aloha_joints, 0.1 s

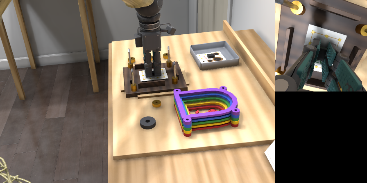R joints 145 23 24 106 -41 -54 55, 721 -193 57, 0 0 -100, -34 -94 0, 15. Torso joints 479. Camera 277 -1131 640, 32 78 -54, 90 -42 -8
[2.529, 0.397, 0.425, 1.844, -0.708, -0.948, 0.967, 0.13, 0.479]

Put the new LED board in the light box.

[2.531, 0.395, 0.425, 1.844, -0.702, -0.949, 0.963, 0.00, 0.479]
